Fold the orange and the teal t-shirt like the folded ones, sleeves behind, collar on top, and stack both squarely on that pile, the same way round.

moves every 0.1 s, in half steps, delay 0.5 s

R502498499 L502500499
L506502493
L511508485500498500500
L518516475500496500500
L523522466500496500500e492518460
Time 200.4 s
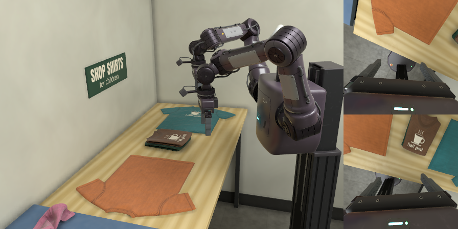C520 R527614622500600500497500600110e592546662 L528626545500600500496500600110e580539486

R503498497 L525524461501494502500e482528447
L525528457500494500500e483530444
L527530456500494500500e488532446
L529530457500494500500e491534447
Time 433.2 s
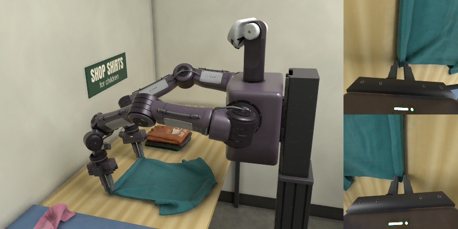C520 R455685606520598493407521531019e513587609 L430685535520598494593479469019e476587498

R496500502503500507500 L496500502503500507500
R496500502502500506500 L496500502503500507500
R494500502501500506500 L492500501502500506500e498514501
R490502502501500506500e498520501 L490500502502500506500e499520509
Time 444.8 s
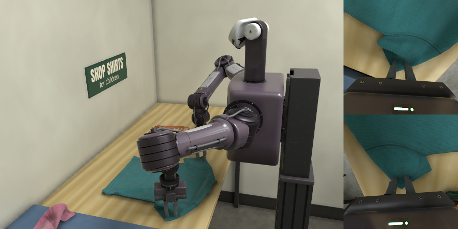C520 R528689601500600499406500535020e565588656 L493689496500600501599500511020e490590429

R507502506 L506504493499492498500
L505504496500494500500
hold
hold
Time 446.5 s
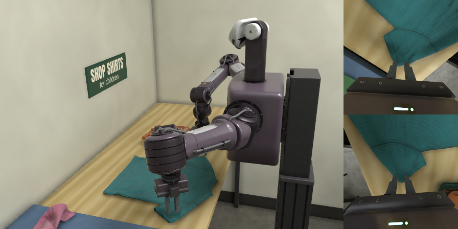C520 R530682602500600501406500534020e570587657 L493681494500600499597500524020e493588425

R499494498500476500500 L471478534500528500500e478466540
R500494500500476500503 L470480537500528500503e479462544
R502494499500478500500 L469482539500526500500e479468544
R501496497500478500500 L466484543500528500500e478478544
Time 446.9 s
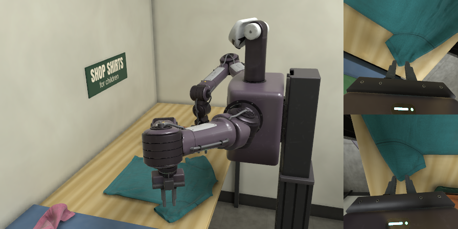C520 R529680602501600500402501519023e570586657 L490675497500600499600500505023e491585428

R499496498500476500500 L464486544502528499500e480484545
R499496498500476500503 L464488544502528499503
R499496498498478501500e499492498 L466490543501526502500
R501498497498478501500 L468492542501526502500
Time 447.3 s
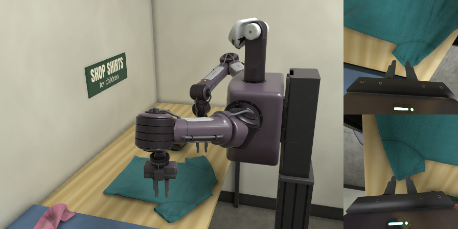C520 R529678602501600501400501501026e570585656 L483671506500600499599499484026e486577437

R502500499500476500500 L467496540500528500500
R501500497500474500500 L467498540500530500500
R499498498500474500500 L466498538500530500500
R501498497500474500503 L468500538502530499503
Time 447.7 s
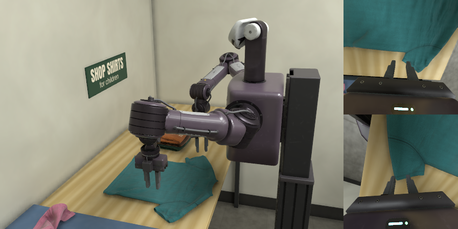C520 R529678602501600500402501483029e570584656 L474669515500600499593499463029e482574447

R501498497500472500500 L468500538503532501500
R501498497500472500500 L468500538501532502500
R502500499500472500500 L467498540500530500500
R502500499500472500500 L465498541500530500504
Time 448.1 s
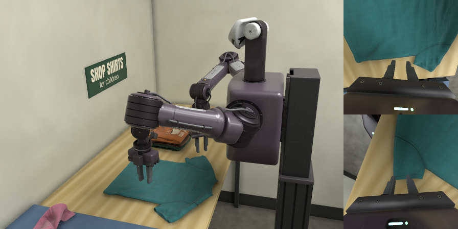C520 R528678602501600500407501464029e569584656 L466668525501600499582499443029e479572457

R501500497500474500500 L463500542501530502500e499494555
R501498497500474500500e495494498 L465500541501530502500
R501498497500472500500 L463498542500532500500
R499498498501472502503 L463498542502532499500
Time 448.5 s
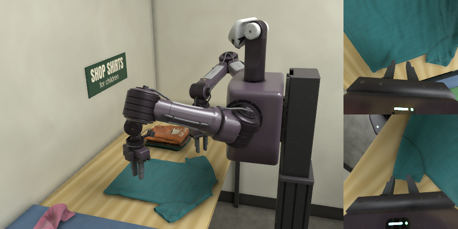C520 R528678602501600500417501444032e569584656 L459668534501600499566499425029e477572467

R499498498500472500500 L463500542503530501500
R500498496500472500500 L463500542501530502500
R501498497500474500500 L463500542500530500503
R501498497500476500500 L464498539500528500500
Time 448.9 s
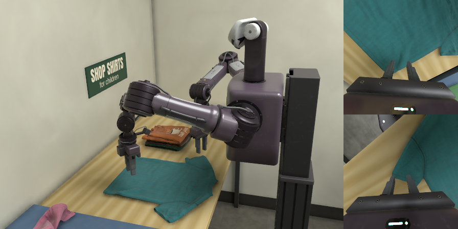C520 R528678602501600500430501428032e569583656 L450668543501600499546499411033e477571480

R499498498500480500500 L469498535500524500500
R501500497500482500500 L474500531501522502500
R501500497500482500500 L477500527503520501500
R501498497500484500500 L479498522503516501500e510528544
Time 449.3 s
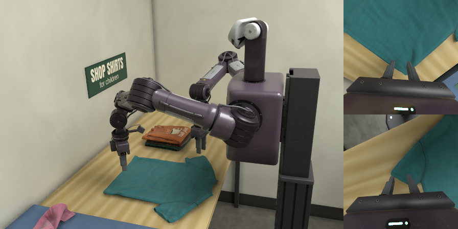C520 R528678601501600500447501415035e568583656 L441669553501600499524499403033e478573493

R501498497500488500500e499494498 L484498518500514500500e510532544
R501498497500492500500 L488500514500510500500e512526538
R501498497500496500500 L494498507501506502500e508516523
hold
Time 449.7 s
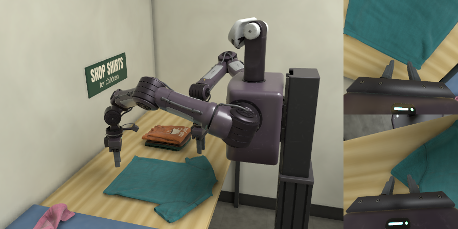C520 R528678602501600500461501408035e568583656 L435669561501600499507499400036e481576504

hold
hold
hold
hold
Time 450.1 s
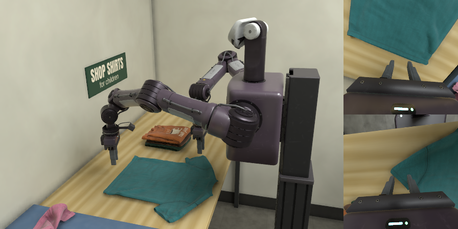C520 R528678602501600500467500406035e568582656 L432669565501600499498499400036e482580510

hold
L502500495
hold
L502498495
hold
L503498497
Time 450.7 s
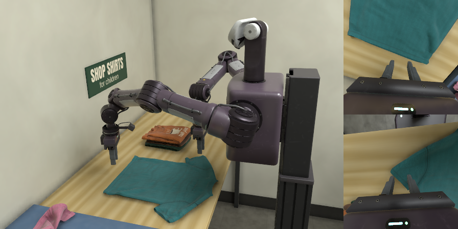C520 R528678602501600500467500406035e568582656 L431668564500600499498499400036e482580510

hold
R498498496500498500500 B500500498
R496498495 B499501495
R491498495500496500500 B499501492
R490498491501496502500 B499501490
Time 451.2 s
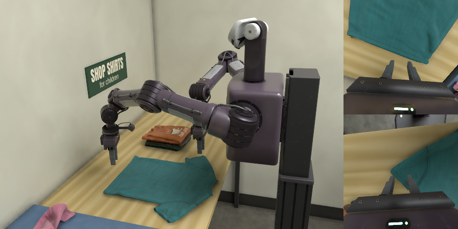C520 R528678601501600500467500406035e568582656 L431669564500600499498499400036e482580510

R485500491501496502500 B499501488
R483500492500494500500 B498502486
R481498491500494500500 B498502484
R480498489500494500500 B497502483
R478498490500492500500 B497502481
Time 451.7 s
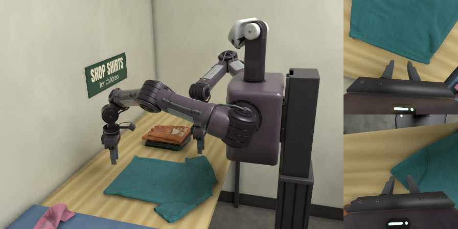C520 R528678601501600500468500405035e569582655 L432669566500600499497499400036e482580511

R476498489500492500500 B497502480
R476498489500492500500 B498502479
R473498488500490500500 B497502478
R473498488501490502500 B497503477
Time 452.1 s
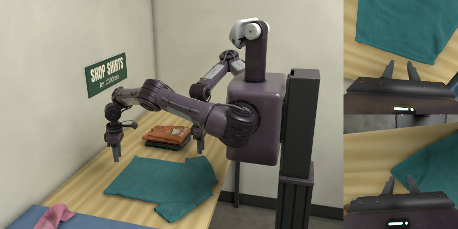C520 R528678601501600500467500406035e570581653 L435669572500600499492499400036e482580515

R475498487501492502500 B497503477
R472498486500492500500e467490488 B497503477
R473500488500492500500 B497502477
R474498489500492500500 B497502478
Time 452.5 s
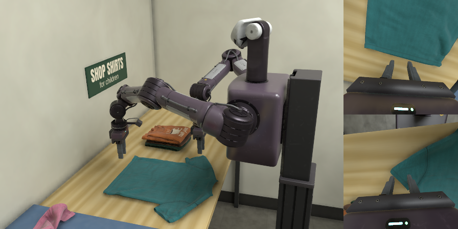C520 R528678602501600500467500405035e573579650 L439668580500600499486499401036e483580520

R476498489500492500500 B497502479
R476500489500492500500 B498502480
R477500488500492500500 B498502481
R480498489500494500500 B498502483
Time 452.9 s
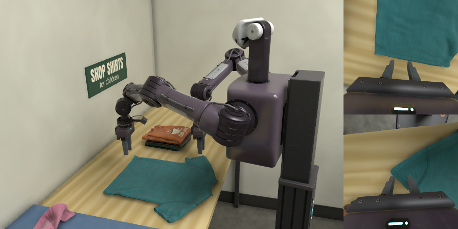C520 R528678601501600500467500406035e576578647 L444669588500600499479499402036e484580526

R482498493501494502500 B498502485
R485498491501494502500 B498502487
R488498492500496500500 B498501489
R489498494 B499501491
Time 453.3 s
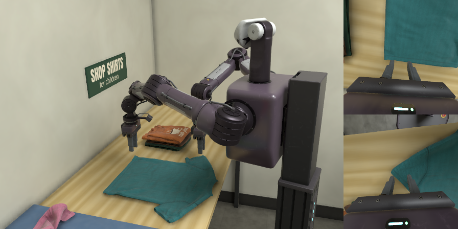C520 R528678602501600500467500406035e579577644 L450668596500600499473499404036e485580531

R492498497500498500500 B499501493
B499500496
R498498496
hold
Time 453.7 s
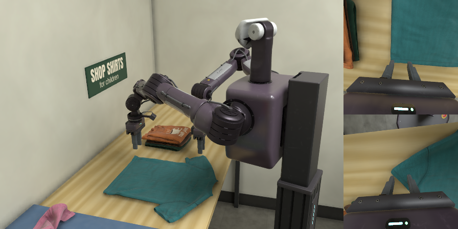C520 R528678602500600500467500406035e581577642 L454669601500600499468499405036e486580534

R501500497
hold
hold
hold
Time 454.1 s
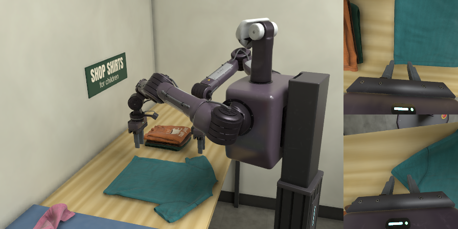C520 R529678602501600500466500406035e582577641 L455669603500600499467499406036e486580535

R500502496 L497506499
R498504496 L494514502
R498508496500498500500 L491524504
R498512494 L487532505
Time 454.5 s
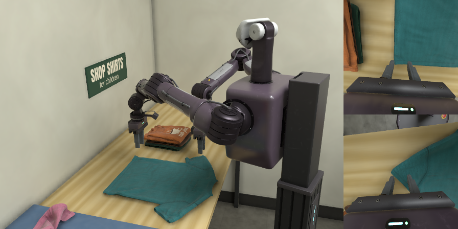C520 R528678602501600500466500406035e582577641 L455669603500600499467499406036e486580535

R498514494 L489534505502498499500
R498514494501498502500 L493532503
R499514494 L494530501
R499514494 L497528497501498502500
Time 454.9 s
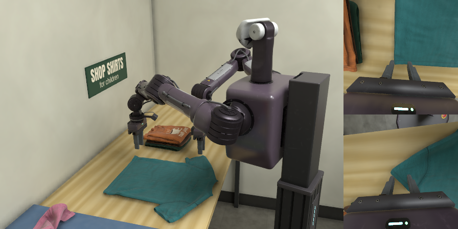C520 R528679602501600500467500406035e581578641 L454672604500600499467499406036e487583537

R500512496 L498528496
R501512497 L500528496
R501512497 L500520496
R501508497 L502514495
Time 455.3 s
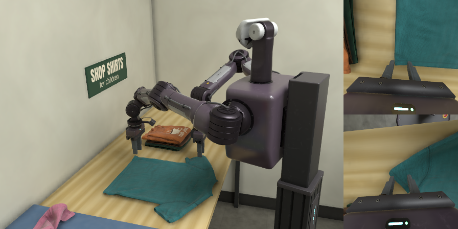C520 R528683601500600500468500405035e579580641 L451679605501600500468500405036e490590541

R499502498
L502500495
hold
hold
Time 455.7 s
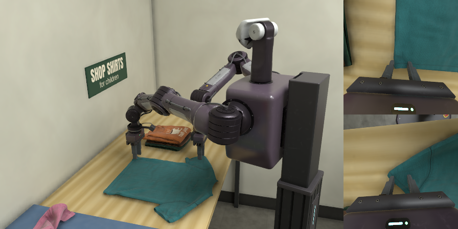C520 R528686601500600500468500405035e578582641 L451685606500600500468500405036e491595542

hold
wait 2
L503498492
hold
hold
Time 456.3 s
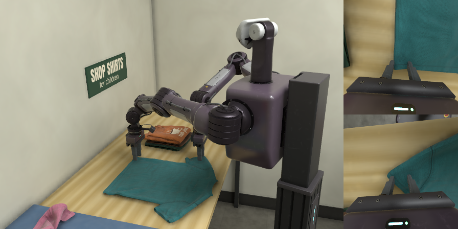C520 R528686601500600500468500405035e578582641 L451686606500600500468500405036e491596542

hold
R501502497 L504502494
R501508497 L504508494
R501514497 L502514495
R501514497 L502514495
R501512497 L502512495
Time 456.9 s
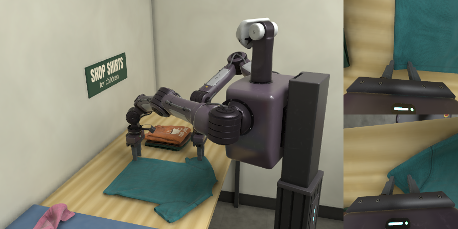C520 R528686601500600500468500405035e578582641 L451686606500600500468500405036e490595541

R501508497 L502508495
L502508495
R501504497
hold
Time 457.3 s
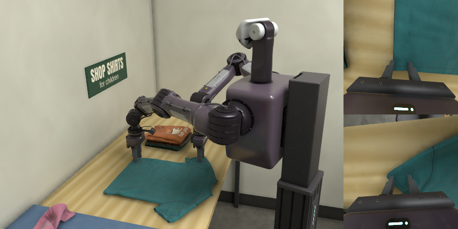C520 R528689601500600500468500405035e577583641 L451689606500600500468500405036e491597542

L502506495
hold
hold
R501504497500500500490 L502504495502500499490
